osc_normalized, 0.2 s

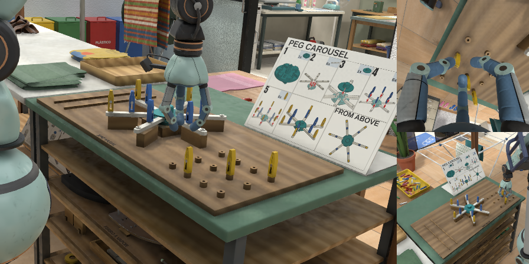R 346 -115 972, 2 1 -100, 100 7 2, 31, tips 0 -23 147, 20 11 146, -21 12 147. Base. Camera -295 -907 1302, 62 71 -32, 77 -63 8

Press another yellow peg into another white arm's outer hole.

[-0.005, -0.115, -0.099, -0.007, 0.008, -0.078, 0.56, 0.000, 0.000, 0.000, 0.000, 0.000, 0.000, 0.000, 0.000, 0.000, 0.000, 0.000, 0.000]
